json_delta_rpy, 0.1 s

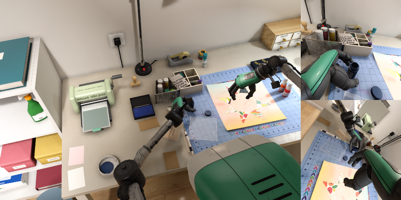R 609 -289 159, -1 0 -100, 33 94 -1, 43, tips 14 18 124, 24 76 125, 6 75 125, -10 40 66, -21 39 59. L 720 -94 33, 19 -72 -67, -97 -23 -3, 49, tips 15 -15 125, 24 -78 125, 6 -79 125, -10 -41 65, -21 -39 58. Camera -58 219 1052, 65 -9 -76, -22 -97 -7

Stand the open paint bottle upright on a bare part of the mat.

{"right": {"grip": 0.44}, "left": {"grip": 0.50, "little": {"little_x": -0.4, "little_y": 0.2, "little_z": 1.1}}}
